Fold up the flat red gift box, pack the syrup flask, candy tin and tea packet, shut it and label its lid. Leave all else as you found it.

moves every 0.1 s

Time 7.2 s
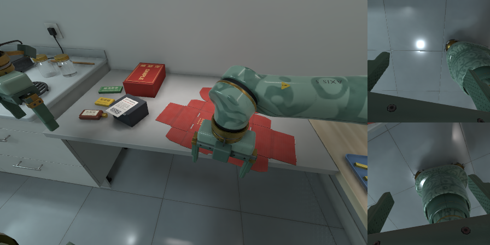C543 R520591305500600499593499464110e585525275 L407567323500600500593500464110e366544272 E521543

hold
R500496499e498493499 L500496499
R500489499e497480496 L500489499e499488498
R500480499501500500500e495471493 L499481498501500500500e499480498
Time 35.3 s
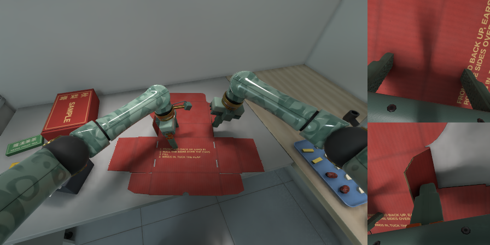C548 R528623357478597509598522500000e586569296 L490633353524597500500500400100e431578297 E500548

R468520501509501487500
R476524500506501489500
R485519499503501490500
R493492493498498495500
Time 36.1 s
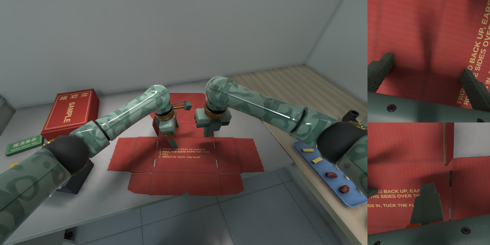C548 R520621343493600507599506516000e582568298 L490633353524597500500500400100e431578297 E500548

R497499447494472498500
R492501453497469498500
R489503459499468497500
R488504462500467497500
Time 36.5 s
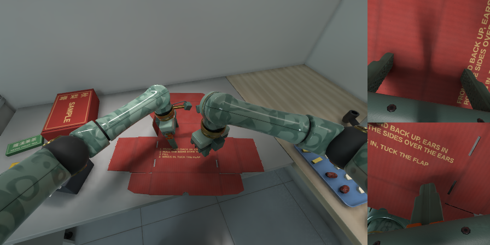C548 R516621320496600500579503561000e586569296 L490633353524597500500500400100e431578297 E500548

R487503462500467498500
R487503462500467498500
R487505462501468497500
R487509461502468498500
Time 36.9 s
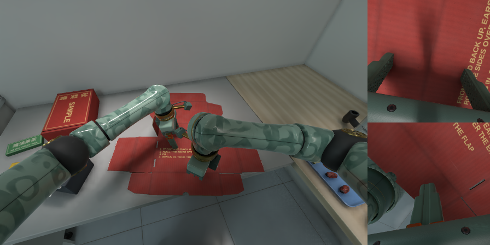C548 R510623304499600501541499591000e583572296 L490633353524597500500500400100e431578297 E500548

R487514461502469498500
R489520463503472498500e488522491
R491524468504476499500e490526486
R495524481504486500500
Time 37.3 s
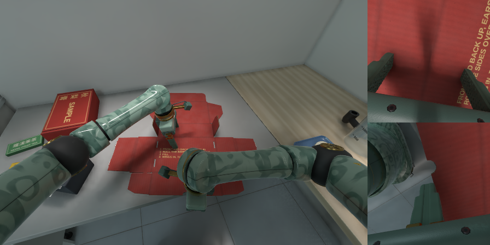C548 R506632289500600506503494600000e578581292 L490634353524597500500500400100e431578297 E500548

R499521493503495500500
R500512499
R500505500
R500500501500500500500
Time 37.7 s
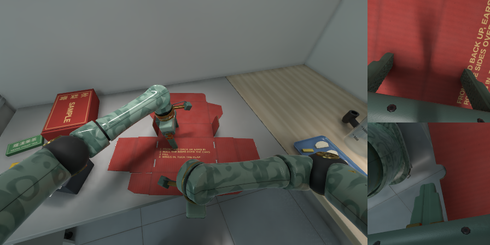C548 R506636288500600508501492600000e578585289 L490634353524597500500500400100e431578297 E500548

hold
R500500501501500500500
R500501504504500500500
R500502507506500500500
R500501508506500500500
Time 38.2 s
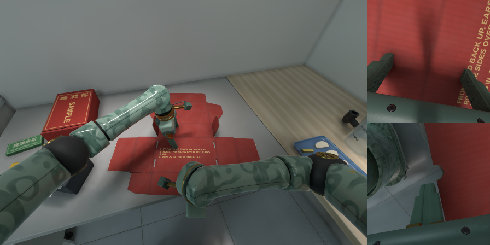C548 R506637289500599512501488599000e578585289 L490634353524597500500500400100e431578297 E500548

R500500507504500500500
R501500505502500500500
R501499504
R500494504
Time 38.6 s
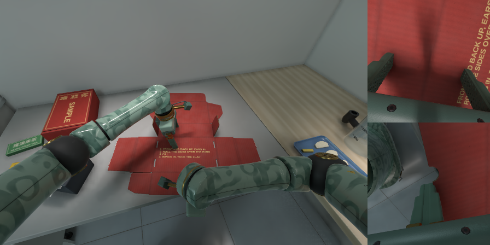C548 R506637291500599517501483599000e578585289 L490634353524597500500501400100e431578297 E500548

R500489505
R500484506
R500482508
R499480510
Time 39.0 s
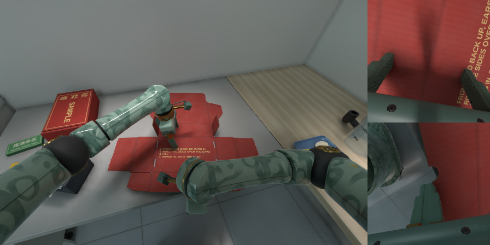C548 R506631292500599516500484599000e577581292 L490634353524597500500500400099e432578297 E500548

R498480510
R493487500498501500500
R485497488496500500500e485502503
R477508486496500501500
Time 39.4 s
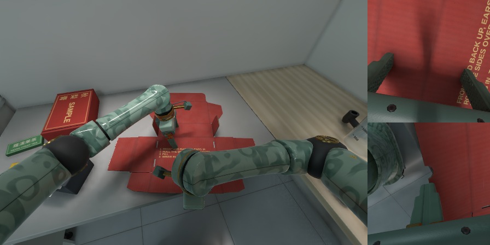C548 R504626292501599514501486599000e574578295 L490634353524597500500500400099e431578297 E500548

R473517489497500501500
R476520495
R482518499
R490511501500500500500
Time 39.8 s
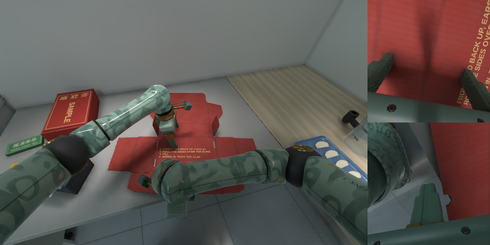C548 R494633288500599511501489599000e564584293 L490634353524597500500500400099e432578297 E500548

hold
hold
hold
hold
R501499506505500500500
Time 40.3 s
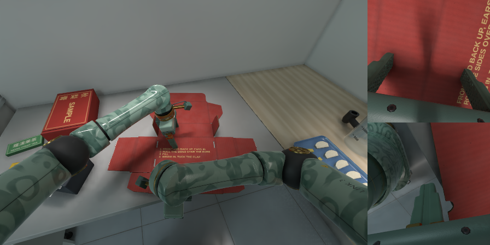C548 R492635288500599511501489599000e564584292 L490634353524597500500501400099e431578297 E500548

R502497511510500500500
R501492511514500500500
R500487510516500500500e495496503
R500486511515500500500
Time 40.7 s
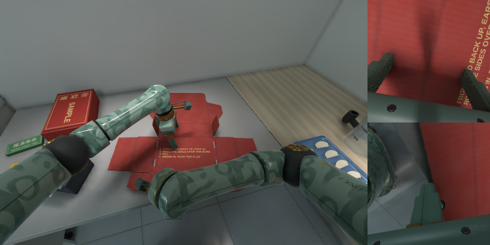C548 R493632291500596526501474596000e563583293 L490634353524597500500501400099e432578297 E500548

R500491509509500500500
R500497507
hold
hold
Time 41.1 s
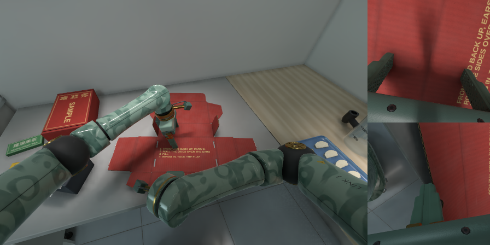C548 R493629293500593536501464593000e562582294 L490634353524597501500501400099e432578297 E500548

R499495510499500500500 L500506498
R500491515497500500500 L500505498
R500489518497500500500
R500489517
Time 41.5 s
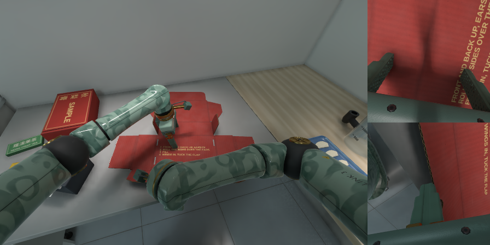C548 R492626297500595532501468595000e563580296 L490634353524597500500500400100e431578297 E500548

R500493512 L501505498
hold
hold
hold
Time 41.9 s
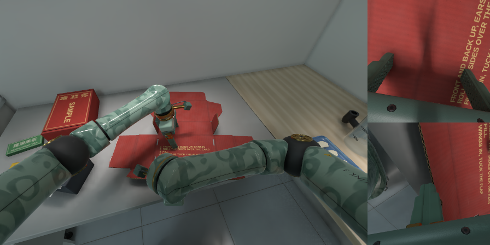C548 R492624299500595532501468595000e563578297 L490634353524597501500501400100e431578297 E500548

R501494519502500500500 L501506498
R501488534503500500500
R501492541506500500500 L501507499
R501500541508500500500
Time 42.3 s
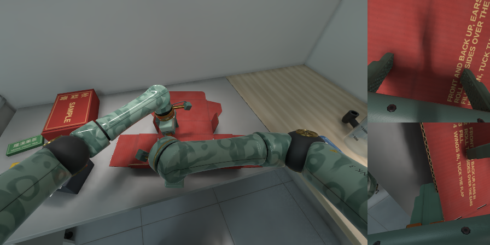C548 R492621311500593537500463593000e564575298 L490634353524597500500500400099e432578297 E500548

R501508537510500500500e503510495
R502514532511500500500
R502517525510500500500
R502517519508500500500
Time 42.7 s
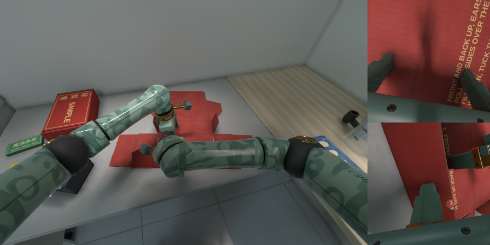C548 R493625323500586550500450586000e565579296 L490633353524597500500500400099e431578297 E500548

R501512510505500500500
R501505502500500500500
R501494492492501500500
R501485481486501500500
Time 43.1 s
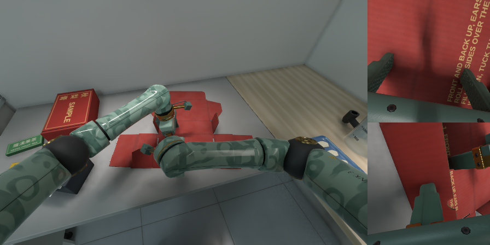C548 R493626323500587549501451587000e565579296 L490633353524597500500500400099e432578297 E500548

R500482471484500500500
R502486465484500500500
R516493469488500501500
R532500477492500502500
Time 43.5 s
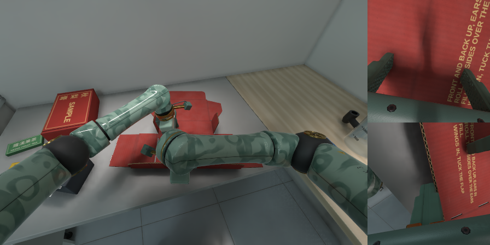C548 R497620308499595530501470595000e568576297 L490633353524597500500500400099e432578297 E500548

R543504483494499503500
R547505487496499503500
R549506489497500503500
R549506490497500503500
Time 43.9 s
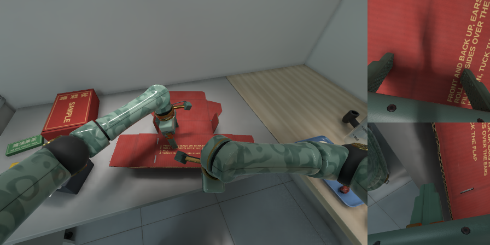C548 R515621303494597525501475597000e590577290 L490633353524597500500500400099e431578297 E500548

R548505492497500502500e552498466
R548504495498500501500e548494464
R549504498e546488464
R546504501499500500500
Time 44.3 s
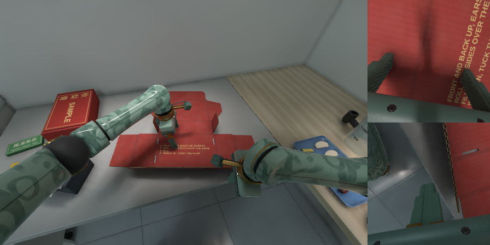C548 R538623300492597522502478597000e611574275 L490634353524597500500500400099e432578297 E500548

R529502502
hold
hold
hold
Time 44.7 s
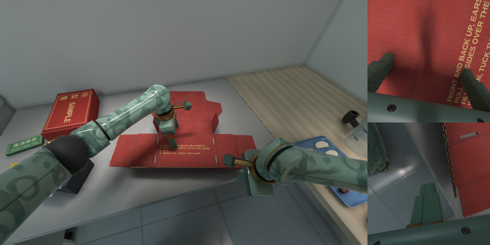C548 R543624300492597522502478598000e617571269 L490634353524597500500500400099e432578297 E500548

R500500500
hold
R500500507
R499500520499500500500
R496500527498500501520
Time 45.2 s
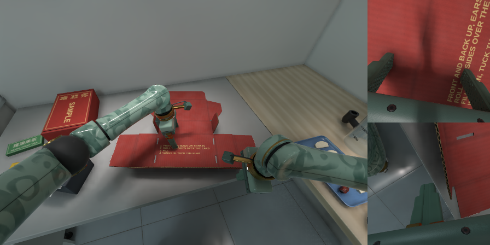C548 R542624304492597522502479598000e616571271 L490634353524597500500500400099e432578297 E500548

R492499526496499502500
R485498522494499503539
R476498520492499505500
R470499517491499506514
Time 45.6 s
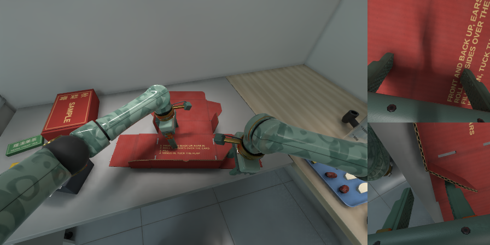C548 R536623314487598513501487599047e609571278 L490634353523597500500500400099e431578297 E500548

R468502512491499507500
R469503508492499507495
R470504502495499506500
R475503498498500505460
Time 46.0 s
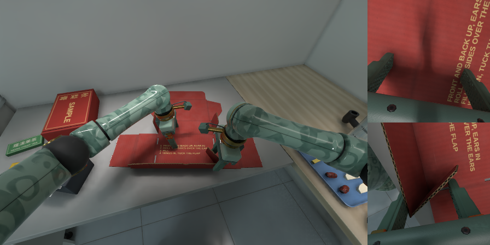C548 R523624317478598501500499600056e600574285 L490634353524597500500500400099e431578297 E500548

R483502495499500503460
R491501495500500501482
hold
R498500501
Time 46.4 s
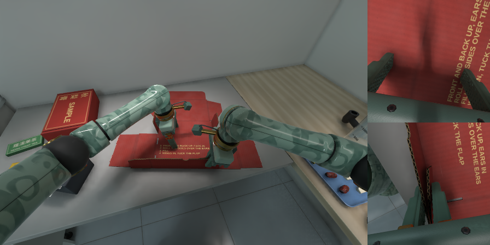C548 R518624316476597501501499600011e597575286 L490634353523597500500500400099e431578297 E500548

R498500504
R498500507499500501523
R499499508
R500499510500500500540 L502493502
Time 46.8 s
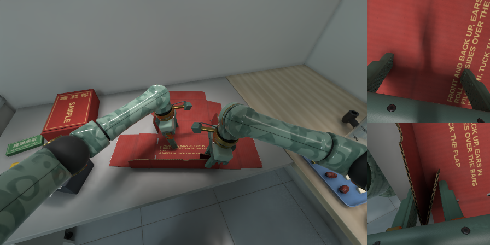C548 R518624318475597500501500600035e597575287 L490634353524597500499500400099e432578297 E500548

R500499509500500500525 L503470508
R500499508500500500540 L495454503500500501476
R500498507501500500540 L479457487500501504500
R500486506501501499521 L465468473500500507460
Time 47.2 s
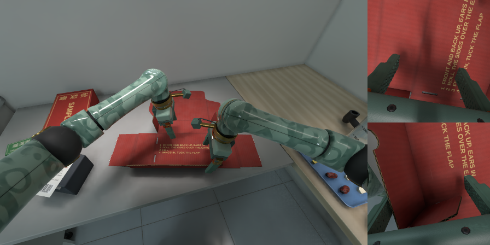C548 R518624321475597501501500600100e595575288 L487619352521598500499500400075e426572299 E500548

R501463504500503497500 L458476465500500508480
R500459504500510497500 L458482460500500508481
R496475507500522498500 L462486455501500507500
R493492509500529500500e492495507 L468491451502500505485
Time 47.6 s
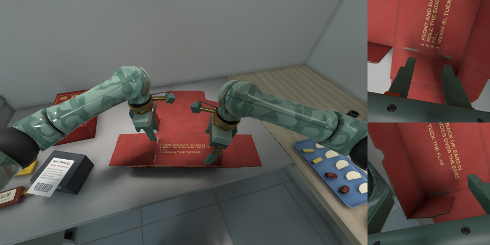C548 R517611324479598505518499598110e595566293 L470610336510599503499503400040e406569294 E500548

R492498510500532501500e490499506 L473497446504500502500
R491500509500532501500e490498506 L478502444505500501488
R492500509500532500500e489496507 L479504443505500500500
R492500509500533500500 L482517454507499500487
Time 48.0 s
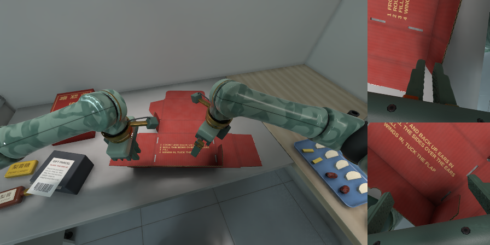C548 R514611328483598514561500579110e590565295 L460610313509599511499511401013e388569282 E500548

R492500510501533501500 L487538472509499501500
R492500510501532501500 L493540487507500501500
R492500510500532501500 L497520495503500500500
R492501510500532501500 L499505498
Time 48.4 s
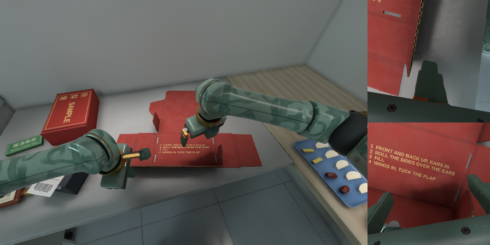C548 R510611333491597521591500541110e584562299 L456623305509598520500520402000e383576271 E500548

R492502510500532500500
R493513508500527500500
R495531506501518500500
R498543503501510501500
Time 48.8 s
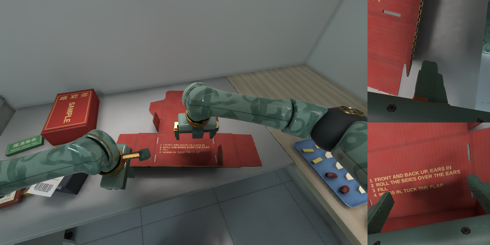C548 R507618337500597523600500503110e576563301 L456623305509598520500520402000e383576271 E500548

R500544501
R500538499500500500500
R500529499
R500518499
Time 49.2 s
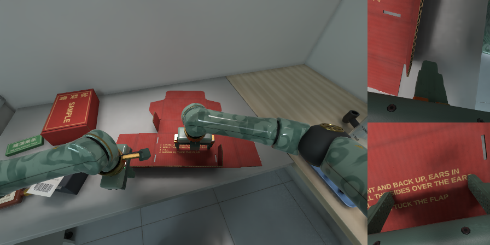C548 R507634337500597523600500499110e574572298 L456623305509598520500520402000e383576271 E500548

R500508499
hold
hold
R501507500 L502500511
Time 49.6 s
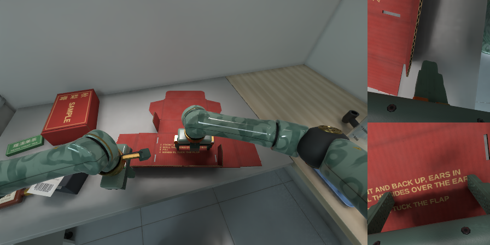C548 R507634338500597523600500499109e574572298 L456623305509598520500520402000e383576271 E500548

R501507502499499499500 L504499521499499500526
L508498524497499498500
L513498522495500497540
L521499519493501496525
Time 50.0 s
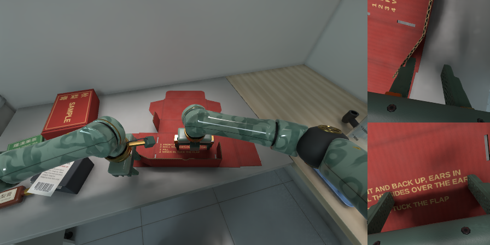C548 R507634338500597523600500500109e573572299 L460623314510598516501516401041e388576277 E500548

L528499516492501494520
L531501513491501493500
L531503510491501494494e526508514
L530503504494501494500e523510509
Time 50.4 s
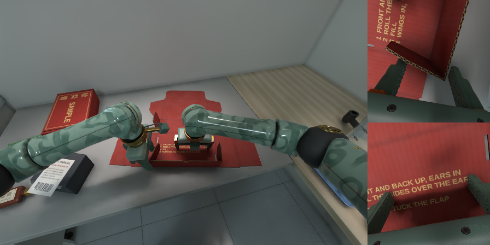C548 R507634338500597522600500500109e573572299 L472623320519598503500503400054e399578285 E500548

L527504499497501495460
L519503496499500497460
L512501495500500498483
R501507501 L506500497
